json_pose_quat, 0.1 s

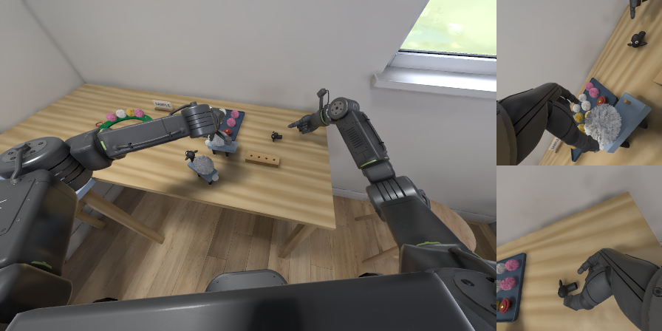R 660 -228 73, 12 88 -47, 66 -42 -62, 29, tips 12 10 105, 13 68 106, 5 36 62, -8 34 56, -18 33 50. L 604 72 124, 34 21 -92, -89 40 -24, 49, tips 12 3 105, 12 -81 106, 5 -36 62, -8 -33 55, -18 -33 48. Base. Camera 129 -7 517, 61 -5 -79, -8 -100 0
{"right": {"position": [0.660, -0.228, 0.073], "rotation": [0.462, -0.810, -0.278, -0.231], "gripper": 0.029, "thumb": [0.012, 0.010, 0.105], "index": [0.013, 0.068, 0.106], "middle": [0.005, 0.036, 0.062], "ring": [-0.008, 0.034, 0.056], "little": [-0.018, 0.033, 0.050]}, "left": {"position": [0.604, 0.072, 0.124], "rotation": [0.203, -0.549, 0.811, -0.008], "gripper": 0.049, "thumb": [0.012, 0.003, 0.105], "index": [0.012, -0.081, 0.106], "middle": [0.005, -0.036, 0.062], "ring": [-0.008, -0.033, 0.055], "little": [-0.018, -0.033, 0.048]}, "base": [0.000, 0.000, 0.000]}

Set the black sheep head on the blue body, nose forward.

{"right": {"position": [0.660, -0.219, 0.074], "rotation": [0.363, -0.826, -0.374, -0.216], "thumb": [0.013, 0.010, 0.105]}, "left": {"position": [0.641, 0.104, 0.164], "rotation": [0.208, -0.530, 0.822, -0.011], "ring": [-0.008, -0.034, 0.056]}}
